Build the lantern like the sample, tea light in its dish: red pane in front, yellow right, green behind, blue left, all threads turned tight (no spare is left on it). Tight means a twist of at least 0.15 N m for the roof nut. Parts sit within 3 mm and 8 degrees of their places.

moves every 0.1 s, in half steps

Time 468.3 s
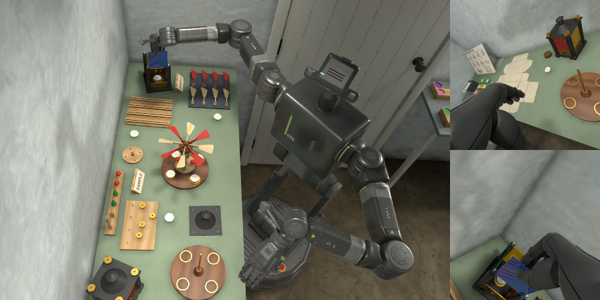C555 R455817599491599505462492592000t515541624i520554626m504554625r488552621l473550609e548772588 L559806352500600500574500567096t515512623i521394624m504394625r487393622l472396602e653770346

R501504497
hold
hold
hold
R501510497
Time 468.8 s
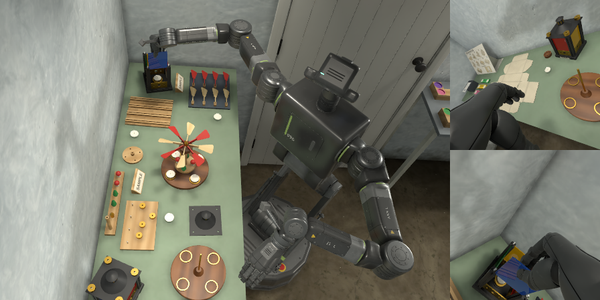C555 R455818599491599505462492592000t515541624i520554626m504554625r488552621l473550609e548772588 L559806352500600500574500567096t515512623i521394624m504394625r487393622l472396602e653770346

R501524497
R499534498
R499538498
R501546497
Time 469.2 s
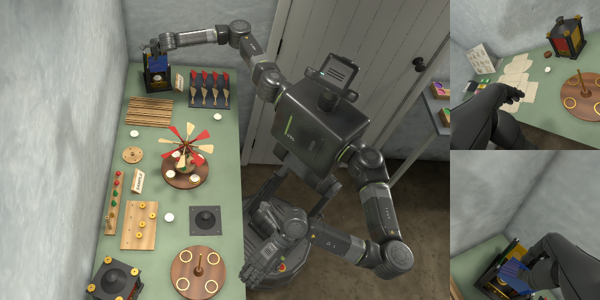C555 R455825599491599505462492592000t515541624i520554626m504554625r488552621l473550609e547772588 L559806352500600500574500567096t515512623i521394624m504394625r487393622l472396602e653770346

R501556497
R501560497e491510496
R501556497
R500542496500500500500t501514495i500488495m499500500r500499500
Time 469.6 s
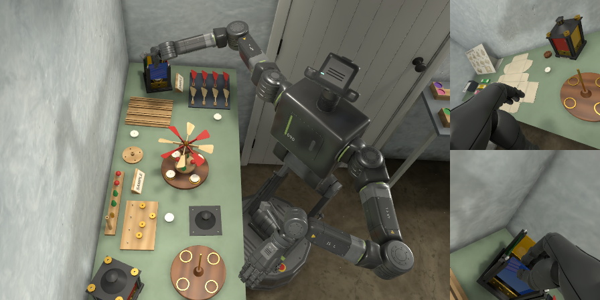C555 R455835599491599505462492592000t515541624i520554626m504554625r488552621l473550609e546773587 L559806352500600500574500567096t515512623i521394624m504394625r487393622l472396602e653770346

R499524498t501510497i500491497
R499512498t500504499i500497499m500499500r500499500
R501508497t500499500i499501500m501500500r500500499
R501504497i499501500m501501500r500502500l500502500
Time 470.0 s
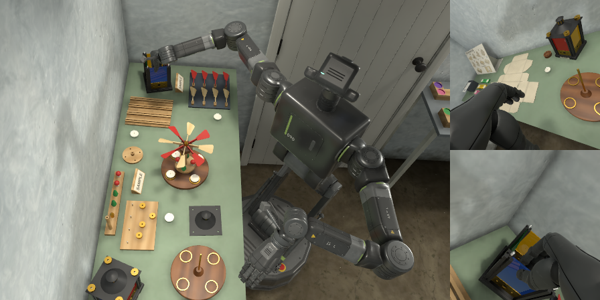C555 R455841599491599505463492592000t515540625i520555627m504554625r488552621l473550609e544773586 L559806352500600500574500567096t515512623i521394624m504394625r487393622l472396602e653770346

Rt500498500i500502500m500503500r500503500l500503500
Rt500498500i500502500m500503500r500503500l500504500
Rt500495500i500506500m500506500r500506500l500506500
Rt500494500i500506499m500505500r500507500l500510500
